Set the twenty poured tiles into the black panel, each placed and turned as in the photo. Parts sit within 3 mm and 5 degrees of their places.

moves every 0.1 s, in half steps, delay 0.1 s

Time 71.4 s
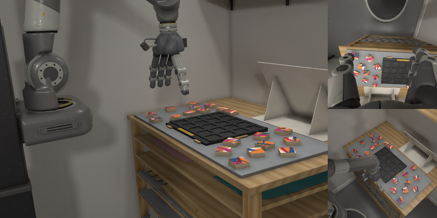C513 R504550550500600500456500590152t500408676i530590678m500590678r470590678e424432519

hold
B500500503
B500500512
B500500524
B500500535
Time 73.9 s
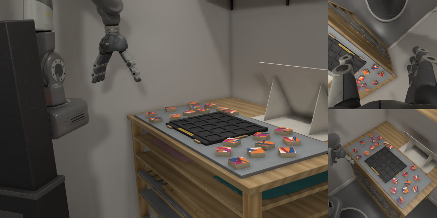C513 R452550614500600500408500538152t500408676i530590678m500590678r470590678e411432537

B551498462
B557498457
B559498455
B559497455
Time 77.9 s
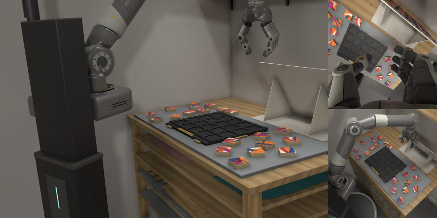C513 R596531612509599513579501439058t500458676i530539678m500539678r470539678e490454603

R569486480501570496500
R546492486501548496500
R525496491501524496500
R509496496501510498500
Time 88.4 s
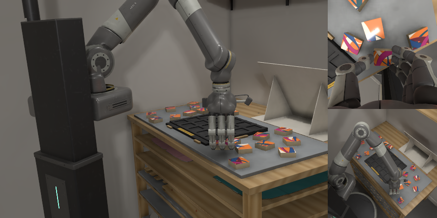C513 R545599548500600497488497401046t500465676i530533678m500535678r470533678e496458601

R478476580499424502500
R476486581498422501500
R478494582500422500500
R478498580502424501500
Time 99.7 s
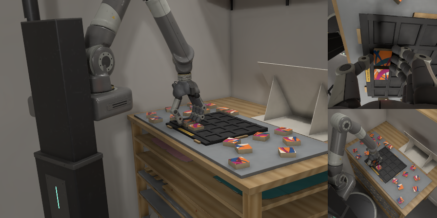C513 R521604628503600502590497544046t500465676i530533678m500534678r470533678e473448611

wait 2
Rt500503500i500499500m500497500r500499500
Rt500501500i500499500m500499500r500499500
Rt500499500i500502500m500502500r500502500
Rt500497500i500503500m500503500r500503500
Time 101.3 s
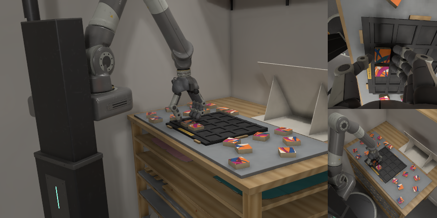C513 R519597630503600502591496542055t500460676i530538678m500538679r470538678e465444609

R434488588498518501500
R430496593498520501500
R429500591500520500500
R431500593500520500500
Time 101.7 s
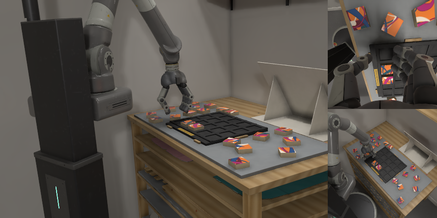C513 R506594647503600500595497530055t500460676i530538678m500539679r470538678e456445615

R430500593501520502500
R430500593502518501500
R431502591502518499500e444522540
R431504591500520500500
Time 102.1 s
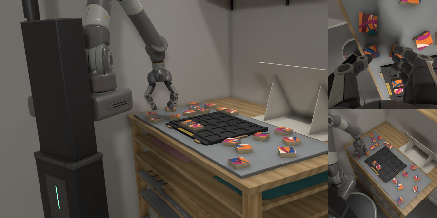C513 R491594668503600500599497515055t500460676i530538678m500539679r470538678e445448624

R443512575500516500500
R466520544502510501500
R486520518502504501500
R497514505
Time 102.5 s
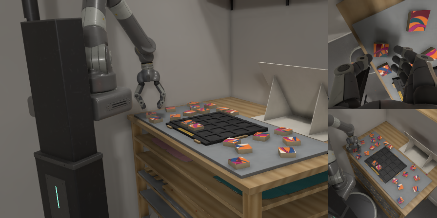C513 R478598684503600500600497503055t500460676i530538678m500539679r470538678e435455633

R500508500
hold
hold
hold
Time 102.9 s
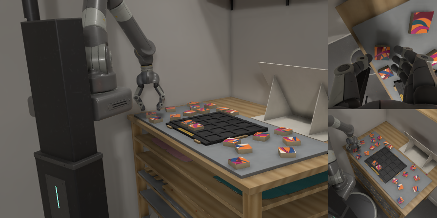C513 R478599684503600500600497503055t500460676i530538678m500539679r470538678e436455634

hold
R500514500
R500528500
R500532500
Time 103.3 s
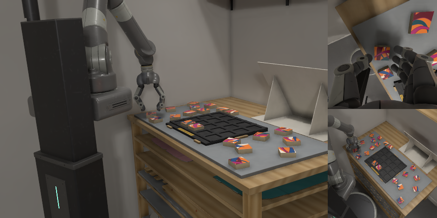C513 R478600684503600500600497503055t500460676i530538678m500539679r470538678e436456635

R498528501
R500518500
R500510500
R500504500
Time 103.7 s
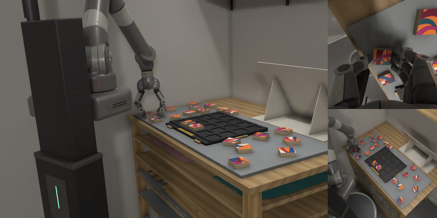C513 R478607684503600500600497503055t500460676i530538678m500539679r470538678e437459638

hold
hold
Rt500505500i500495500m500495500r500496500
Rm500494500r500495500
Rt500505500i500495500
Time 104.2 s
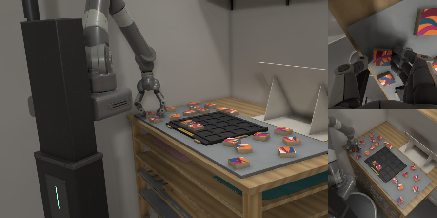C513 R478607684503600500600497503055t500460676i530538678m500538679r470538678e437459638

Rt500501500i500499500m500499500r500500501
Rt500503499i500499499m500498499r500499500
Rt500506498i500497499m500496498r500498499
Rm500496499
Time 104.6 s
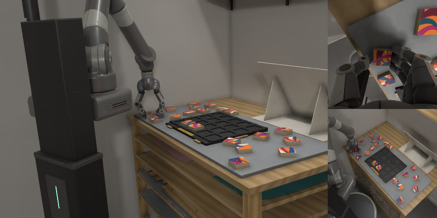C513 R478607684503600500600497503047t500464676i530533678m500534678r470534678e437459638

Rt500506499
Ri500497500m500496500
Rm500495499r500498500
hold
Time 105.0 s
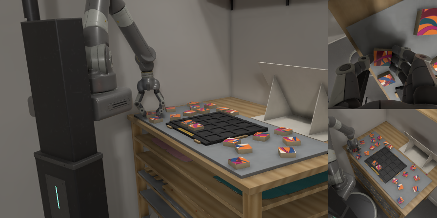C513 R478607684503600500600497503046t500465676i530533678m500534678r470534677e437459638

R500498500
R500490500
R501478498
R508468490500496500500
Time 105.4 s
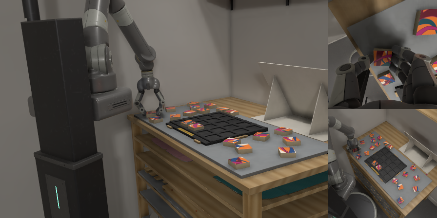C513 R478604684503600500600497503046t500465676i530533678m500534678r470533678e437458637

R519462478500488500500
R543462451500470500500
R565466425498454501500
R576474412498448501500
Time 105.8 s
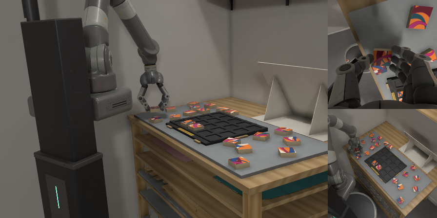C513 R485597676503600501598497520046t500465676i530533678m500534678r470533678e440452631

R575484410500446500500
R573494410500446500500
R574498412498446501500
R576500412498446501500
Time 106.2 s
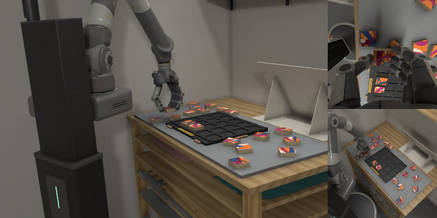C513 R502594656502600502581497558046t500465676i530533678m500534678r470533678e454446618

R576500412498446501500
R576498412500448500500
R576500412500448500500
R576500412499446498500
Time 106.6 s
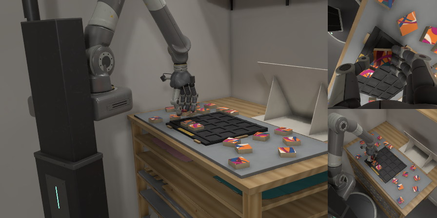C513 R519594636501600503551497586046t500465676i530533678m500534678r470533678e468444607

R576500412499446498500
R573500410500446500500
R573500410498446501500e548510454
R576500412499446498500e546512455
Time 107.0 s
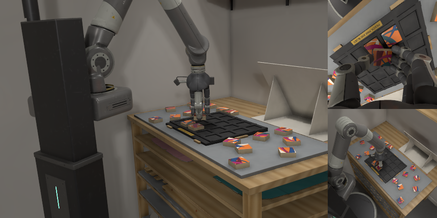C513 R535594616500600503510497599046t500465676i530533678m500534678r470533678e479445595

R576500414499448498500e547516452
R574506412500448500500e551522449
R571514415500450500500e551526451
R549522442499464498500e541526466
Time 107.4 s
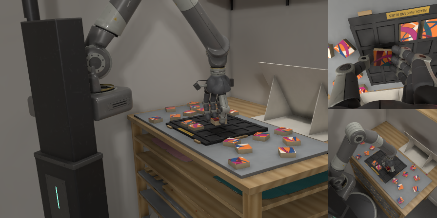C513 R554596594499600503465497594046t500465676i530533678m500534678r470533678e493450581

R525526471499480498500e529520484
R508524490e520516497
R502522499e515512502
R500518500e511510503
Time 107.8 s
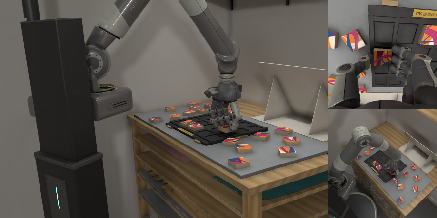C513 R557602590499600503457497590046t500465676i530533678m500534678r470533678e499454579

R498512501e507506502
R498508501e505506503
R500506500
hold
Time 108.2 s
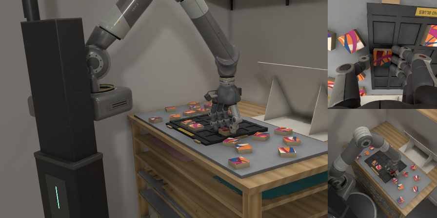C513 R557604590499600503457497590046t500465676i530533678m500534678r470533678e500455580

R500500500
hold
R500500500500498500500
hold
hold
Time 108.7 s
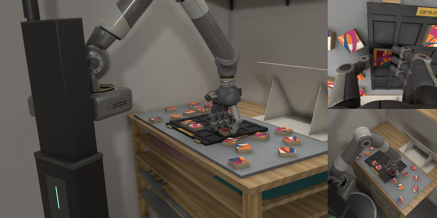C513 R557604590499600503456497590046t500465676i530533678m500534678r470533678e500455579

Rt500504499m500497500r500499500
Rt500501500i500499500m500499500
Rt500499500i500501500m500501500r500501500
Rt500498500i500502500m500502500r500502500
Rt500498500i500503500m500502500r500503500
Rt500498500i500502500
R500498500i500502500r500501500
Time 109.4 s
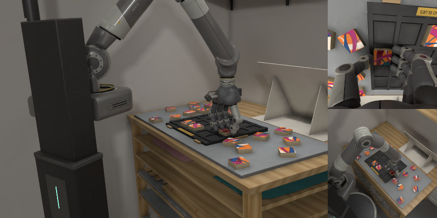C513 R557604590499600503456497590050t500463676i530535678m500536678r470535678e500455579

R498488501
R499478502t500497500i500503500m500502500r500502500
R495468512500498500500
R488460526500492500500
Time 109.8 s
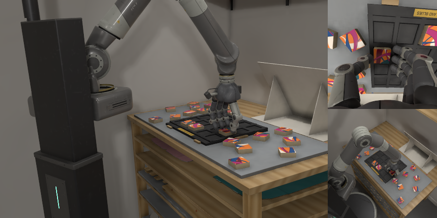C513 R557599591499600503456497590054t500461676i530538678m500538678r470537678e497453580

R471468562501480502500
R455480597501470502500r500501500
R449492611498466501500
R447498613500466500500
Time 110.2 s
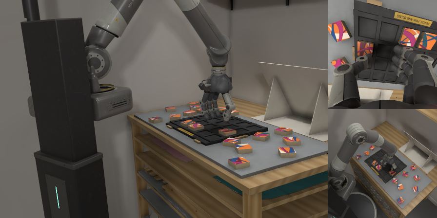C513 R548594610498600502438497579055t500460676i530538678m500538678r470538678e490449586

R449500611500466500500
R449500611500466500500
R447500611500466500500
R447500611500466500500
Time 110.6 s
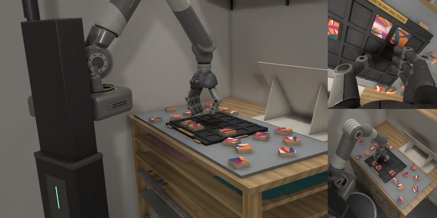C513 R536594635498600501420498560055t500460676i530538678m500538678r470538678e487449596

R449500611500466500500
R449500611501466502500e489514551
R449500613502466501500
R449500611502466499500
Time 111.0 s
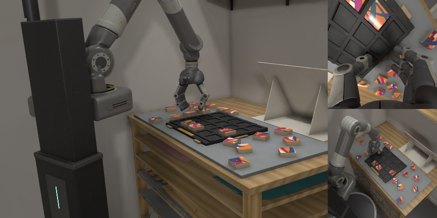C513 R525594660497600501407497536055t500460676i530538678m500538678r470538678e485453607

R449498611502466499500
R447500611500466500500
R449500611500468500500
R449500611502466499500
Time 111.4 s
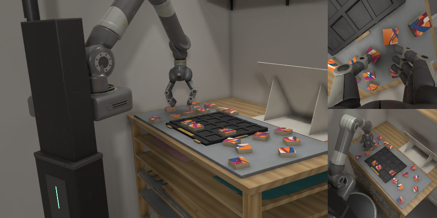C513 R515594682497600500401497514055t500460676i530538678m500538678r470538678e484457616

R448504609502466499500
R451508604502468499500
R466516573502478499500
R483522538502488499500
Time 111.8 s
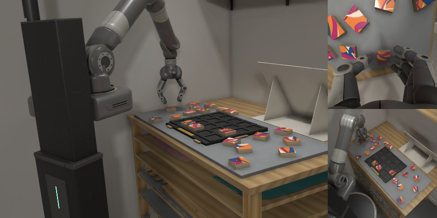C513 R504596706497600499401497489055t500460676i530538678m500538678r470538678e482466629

R495516512
R499510502
hold
hold
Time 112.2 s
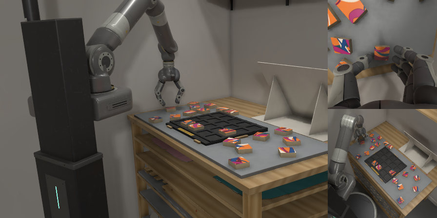C513 R502599709498600500401498485055t500460676i530538678m500538678r470538678e482470633

hold
hold
R500514500
R501530502498502501500
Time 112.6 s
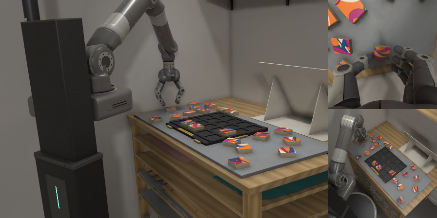C513 R502599709498600500401498486055t500460676i530538678m500538678r470538678e482470633

R502534501
R500526500
R499518498502500499500
R500510500
